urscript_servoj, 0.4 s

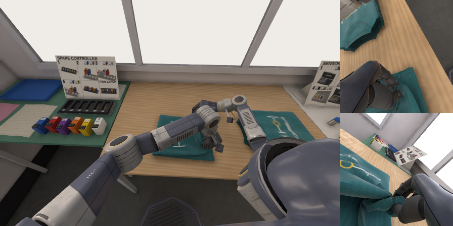R joints 73 45 -62 66 100 -77 -82, 507 -331 875, 24 35 -90, 51 75 43, 1, tips 15 44 121, 20 60 126, 3 59 125, -13 55 122, -27 55 109. L joints -38 65 -63 51 58 -76 -16, 308 -281 875, 5 32 -95, 13 94 32, 0, tips 14 -44 122, 16 -58 125, 4 -58 125, -13 -51 121, -28 -53 109. Torso joints 596. Base. Camera 107 -28 1454, 62 -21 -76, -32 -95 0
servoj([1.2746, 0.7792, -1.0860, 1.1575, 1.7406, -1.3433, -1.4352]) # right
rq_move(253) # right
set_thumb([0.015, 0.044, 0.121]) # right
set_index([0.020, 0.060, 0.126]) # right
set_middle([0.003, 0.059, 0.125]) # right
set_ring([-0.013, 0.055, 0.122]) # right
set_little([-0.027, 0.055, 0.109]) # right
servoj([-0.6703, 1.1315, -1.0928, 0.8935, 1.0178, -1.3223, -0.2860]) # left
rq_move(255) # left
set_thumb([0.014, -0.044, 0.122]) # left
set_index([0.016, -0.058, 0.125]) # left
set_middle([0.004, -0.058, 0.125]) # left
set_ring([-0.013, -0.051, 0.121]) # left
set_little([-0.028, -0.053, 0.109]) # left
set_torso([0.596])
set_base([0.000, 0.000, 0.0000])

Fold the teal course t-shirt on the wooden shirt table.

servoj([1.2766, 0.7640, -1.0716, 1.0844, 1.7478, -1.3635, -1.5209]) # right
rq_move(255) # right
set_thumb([0.020, 0.073, 0.105]) # right
set_index([0.020, 0.038, 0.116]) # right
set_middle([0.004, 0.049, 0.121]) # right
set_ring([-0.013, 0.054, 0.122]) # right
servoj([-0.7635, 1.1440, -1.0878, 0.7500, 1.0225, -1.2875, -0.3138]) # left
set_thumb([0.020, -0.075, 0.104]) # left
set_index([0.020, -0.036, 0.115]) # left
set_middle([0.005, -0.047, 0.120]) # left
set_ring([-0.013, -0.052, 0.122]) # left
set_little([-0.027, -0.053, 0.109]) # left
set_base([0.000, 0.000, 0.0001])
